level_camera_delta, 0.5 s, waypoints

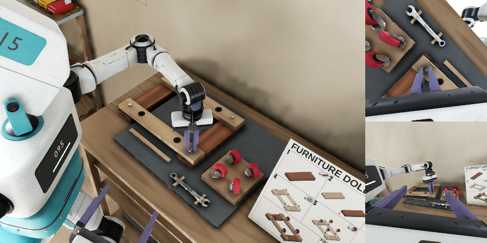R -127 821 489, 36 7 93, 88 29 -37, 128. L 37 1005 825, 0 100 0, -99 0 -12, 13. Base. Camera 1076, 1 73 69, 100 -1 0

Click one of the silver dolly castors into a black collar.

R500500500 L501497500500500500515 B500500500
